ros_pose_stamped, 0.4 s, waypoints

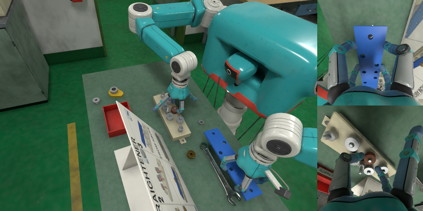R 356 -78 69, 0 -1 -100, 25 97 -1, 37, tips 0 -25 123, 94 0 111, 0 25 123, -94 0 110. L 391 265 119, 1 -1 -100, 85 52 0, 72, tips 0 43 123, 42 0 123, 0 -43 123, -42 0 123. Base. Camera 724 286 640, -40 -53 -75, -83 56 5
right_pose: {position: {x: 0.3562, y: -0.0785, z: 0.0686}, orientation: {x: 0.124, y: 0.992, z: -0.003, w: 0.000}}
right_gripper: {position: 0.0370}
right_thumb: {thumb_x: 0.0000, thumb_y: -0.0252, thumb_z: 0.1231}
right_index: {index_x: 0.0940, index_y: 0.0000, index_z: 0.1106}
right_middle: {middle_x: 0.0000, middle_y: 0.0252, middle_z: 0.1229}
right_ring: {ring_x: -0.0943, ring_y: 0.0000, ring_z: 0.1103}
left_pose: {position: {x: 0.3906, y: 0.2651, z: 0.1189}, orientation: {x: 0.490, y: 0.871, z: -0.003, w: 0.005}}
left_gripper: {position: 0.0722}
left_thumb: {thumb_x: 0.0000, thumb_y: 0.0430, thumb_z: 0.1228}
left_index: {index_x: 0.0420, index_y: 0.0000, index_z: 0.1226}
left_middle: {middle_x: 0.0000, middle_y: -0.0426, middle_z: 0.1226}
left_ring: {ring_x: -0.0423, ring_y: 0.0000, ring_z: 0.1226}
base: {forward: 0.0000, left: 0.0000, turn_left: 0.000}

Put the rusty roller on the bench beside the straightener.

right_pose: {position: {x: 0.3562, y: -0.0783, z: 0.0483}, orientation: {x: 0.120, y: 0.993, z: -0.005, w: 0.003}}
right_gripper: {position: 0.0136}
right_thumb: {thumb_x: 0.0000, thumb_y: -0.0184, thumb_z: 0.1231}
right_index: {index_x: 0.0973, index_y: 0.0000, index_z: 0.1073}
right_middle: {middle_x: 0.0000, middle_y: 0.0194, middle_z: 0.1230}
right_ring: {ring_x: -0.0959, ring_y: 0.0000, ring_z: 0.1086}
left_pose: {position: {x: 0.3910, y: 0.2643, z: 0.1196}, orientation: {x: 0.488, y: 0.873, z: -0.003, w: 0.000}}
left_gripper: {position: 0.0574}
left_thumb: {thumb_x: 0.0000, thumb_y: 0.0111, thumb_z: 0.1119}
left_index: {index_x: -0.0070, index_y: -0.0020, index_z: 0.0976}
left_middle: {middle_x: -0.0010, middle_y: 0.0074, middle_z: 0.0976}
left_ring: {ring_x: 0.0077, ring_y: -0.0020, ring_z: 0.0966}
base: {forward: -0.0001, left: 0.0000, turn_left: 0.001}
